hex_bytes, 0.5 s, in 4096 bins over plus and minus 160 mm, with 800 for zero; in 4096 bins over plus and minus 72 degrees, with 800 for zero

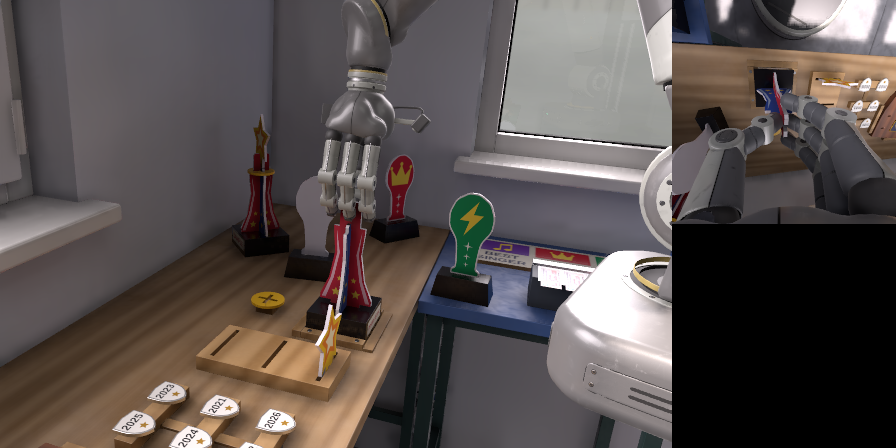R 40 263 878, -6 99 -16, -32 -17 -93, 0, tips 0 -13 175, 30 4 176, 0 10 179, -30 7 177. Camera 473, 2 32 95, 100 -5 0

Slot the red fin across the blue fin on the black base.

7FF7FC814800800800FF38007E9811800800800800800800800800800
